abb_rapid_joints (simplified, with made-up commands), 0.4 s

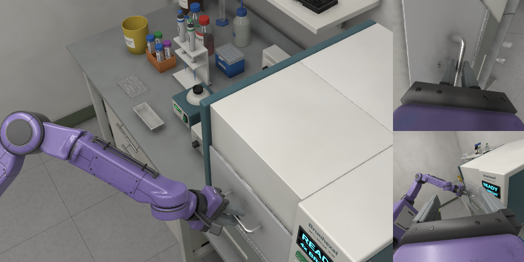R joints 149 80 49 83 21 -86 146, 508 -355 1382, 33 94 -7, 93 -34 -17, 94. L joints 124 13 54 88 67 49 -21, 656 -2 1128, 70 -17 -69, -70 0 -71, 20. Torso joints 815. Camera 298 -506 2096, 33 60 -73, 84 -53 -6
T_ROB_R: MoveAbsJ [149.5,79.8,49.3,83.2,21.1,-85.8,146.4], v10, fine, tool0;
T_ROB_R: g_MoveTo 94.0;
T_ROB_L: MoveAbsJ [124.3,12.9,54.1,88.1,66.6,49.5,-21.2], v10, fine, tool0;
T_ROB_L: g_MoveTo 20.1;
Set_torso [815.3];

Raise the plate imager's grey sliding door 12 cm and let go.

T_ROB_R: MoveAbsJ [149.5,79.8,49.3,83.3,21.0,-85.8,146.5], v10, fine, tool0;
T_ROB_L: MoveAbsJ [125.1,13.1,54.7,87.8,68.1,50.2,-23.2], v10, fine, tool0;
T_ROB_L: g_MoveTo 0.1;
